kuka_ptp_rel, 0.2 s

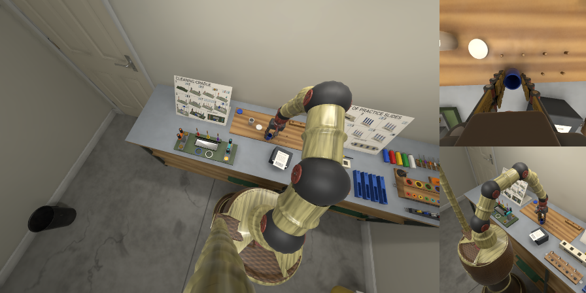R joints -1 35 39 79 1 27 -2, 616 14 56, -1 1 -100, 4 -100 -1, 38. Torso joints 410. Base. Camera 36 210 1017, 37 12 -92, 31 -95 0

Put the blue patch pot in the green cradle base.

PTP_REL {A1 0.01, A2 -0.20, A3 0.14, A4 0.20, A5 0.12, A6 -0.34, A7 -0.11}
GRIP(32.2)
